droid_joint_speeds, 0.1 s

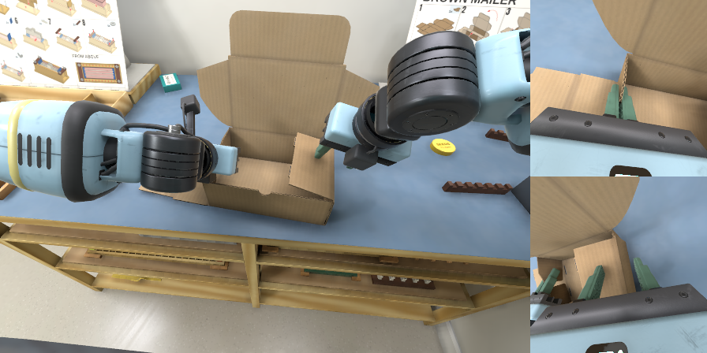R joints 149 34 -112 119 81 -62 98, 516 -98 976, 45 15 -88, -11 -97 -23, 53. L joints 126 39 -106 124 36 -72 91, 562 127 921, 76 -9 -65, -12 -99 0, 3. Torso joints 368. Base. Camera 204 6 1267, 66 5 -75, 8 -100 0

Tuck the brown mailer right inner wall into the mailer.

[-0.11, 0.06, 0.06, 0.04, -0.21, 0.18, 0.20, 0.68, 0.00, 0.00, 0.00, -0.01, 0.00, 0.00, 0.00, 0.95, 0.000, 0.000, 0.000, 0.00]
